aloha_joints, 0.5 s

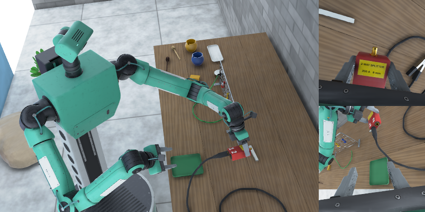R joints 50 11 -36 102 -106 81 15, 577 85 278, 5 83 -55, 75 -39 -53, 60. L joints 45 43 -27 90 -133 97 83, 691 419 146, 32 3 -95, 86 -43 28, 60. Torso joints 643. Camera 1469 -599 1562, -60 45 -66, 66 75 -10
[0.784, 0.753, -0.467, 1.566, -2.324, 1.689, 1.456, 0.54, 0.867, 0.187, -0.630, 1.776, -1.847, 1.407, 0.261, 0.55, 0.643]

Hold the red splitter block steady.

[0.664, 0.788, -0.357, 1.812, -2.306, 1.701, 1.710, 0.45, 0.860, 0.018, -0.608, 1.402, -1.681, 1.396, 0.188, 0.55, 0.642]
